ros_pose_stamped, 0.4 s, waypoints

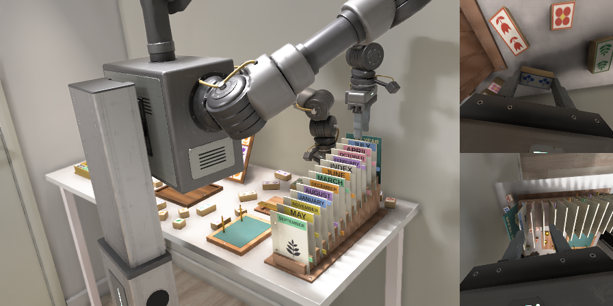R 519 -214 1088, 1 5 -100, -94 -34 -3, 51. L 595 -26 847, 10 -2 -99, 25 97 1, 62. Base. Camera -401 -918 1452, 52 78 -33, 81 -58 -11
right_pose: {position: {x: 0.5189, y: -0.2136, z: 1.0876}, orientation: {x: -0.818, y: 0.575, z: 0.010, w: 0.023}}
right_gripper: {position: 0.0510}
left_pose: {position: {x: 0.5950, y: -0.0258, z: 0.8467}, orientation: {x: 0.126, y: 0.991, z: -0.004, w: 0.052}}
left_gripper: {position: 0.0620}
base: {forward: 0.0000, left: 0.0000, turn_left: 0.000}

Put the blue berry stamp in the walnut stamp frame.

right_pose: {position: {x: 0.5879, y: -0.2222, z: 1.0984}, orientation: {x: -0.808, y: 0.577, z: 0.043, w: 0.111}}
left_pose: {position: {x: 0.5474, y: 0.0393, z: 0.8674}, orientation: {x: 0.362, y: 0.932, z: 0.000, w: 0.032}}
left_gripper: {position: 0.0540}
base: {forward: 0.0001, left: 0.0000, turn_left: 0.000}
